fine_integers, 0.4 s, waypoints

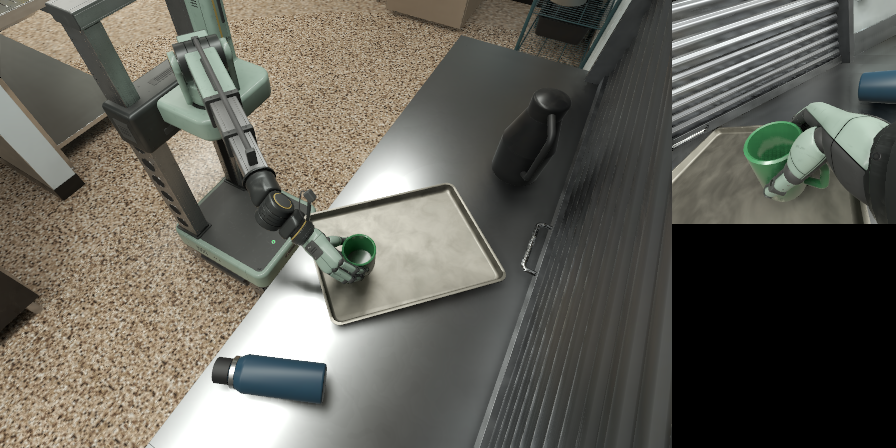R 775 -294 77, 54 58 -61, 73 -68 0, 69, tips 14 -1 126, 21 83 125, 4 83 125, -12 78 121. Camera 973 -710 886, -30 48 -82, 86 52 -1
77462,-29437,7743,-23320,-10191,-11445,6931,1423,-131,12561,2088,8269,12538,389,8330,12543,-1221,7761,12148

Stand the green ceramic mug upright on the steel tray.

77372,-28743,6551,-24133,-11115,-11264,5474,1801,2572,12661,2025,6094,12221,379,7270,12345,-1224,7722,12146
